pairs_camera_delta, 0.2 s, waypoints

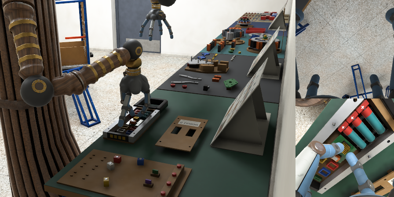R -51 62 1479, 4 92 39, 92 12 -37, 12, tips 0 -16 179, 145 0 158, 0 16 179, -146 0 158. L 56 -428 2312, 1 94 35, -35 33 -88, 195, tips 0 110 179, 110 0 179, 0 -110 179, -110 0 179. Base. Camera 619, -1 -94 -35

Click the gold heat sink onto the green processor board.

R: position x=+0 y=+0 z=-1 rotation rx=-0.6 ry=-0.4 rz=+0.4 grip=-11 thumb thumb_x=+0 thumb_y=+6 thumb_z=+0 index index_x=+1 index_y=+0 index_z=-1 middle middle_x=+0 middle_y=-6 middle_z=-1 ring ring_x=-1 ring_y=+0 ring_z=-1 | L: position x=+0 y=+0 z=+0 rotation rx=+0.0 ry=+0.0 rz=-0.1 | base forward=+0 left=+0 turn_left=+0.0
